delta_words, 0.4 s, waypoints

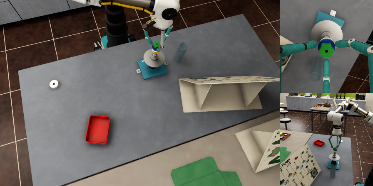R 111 754 546, 1 100 0, -13 0 99, 44, tips 0 -28 200, 24 14 200, -25 14 199. Base. Camera 1791, 4 93 37, 100 -4 0

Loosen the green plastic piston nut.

R left 1 up 1 cw 56 close 4t500503500i497498500m502499500 B500500500
